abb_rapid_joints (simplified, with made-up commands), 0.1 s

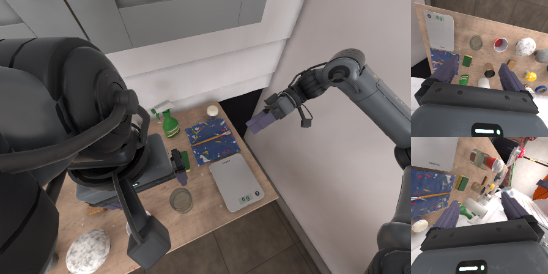R joints 58 73 -42 101 -79 47 91, 438 -286 1150, -4 86 -52, -56 41 72, 94. L joints 163 15 -117 117 -48 60 -162, 320 33 1284, 0 0 -100, 0 100 0, 94. Torso joints 443. Camera 223 -27 1562, 49 -21 -85, -39 -92 0
T_ROB_R: MoveAbsJ [57.7,73.0,-42.2,101.0,-79.0,47.3,91.3], v10, fine, tool0;
T_ROB_R: g_MoveTo 94.0;
T_ROB_L: MoveAbsJ [163.1,15.4,-116.8,117.3,-48.0,59.6,-161.6], v10, fine, tool0;
T_ROB_L: g_MoveTo 94.0;
Set_torso [442.8];

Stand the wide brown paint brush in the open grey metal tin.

T_ROB_R: MoveAbsJ [65.3,65.5,-51.8,99.0,-78.1,45.0,83.8], v400, fine, tool0;
T_ROB_L: MoveAbsJ [162.9,15.5,-116.8,117.5,-47.9,59.4,-161.5], v10, fine, tool0;
Set_torso [443.7];
